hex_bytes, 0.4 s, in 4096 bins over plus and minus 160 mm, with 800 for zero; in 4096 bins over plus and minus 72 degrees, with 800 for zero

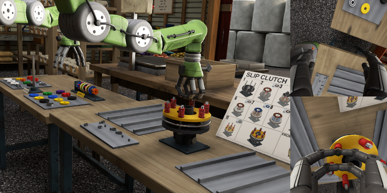R 180 272 1183, 0 100 0, 46 0 -89, 12, tips 19 -14 129, 18 14 129, -18 6 125, -18 -6 125. L -358 215 1567, 0 100 0, 56 0 83, 126, tips 19 74 147, 18 -74 147, -18 -74 146, -18 74 147. Base. Camera 1250, 1 22 98, 100 -6 0

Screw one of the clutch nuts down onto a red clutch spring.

84C75680E7F77FED40FFF7F77A684280087F86B80088885E80077F86B800800800800800800000800800800800800800800800800800800800800800800
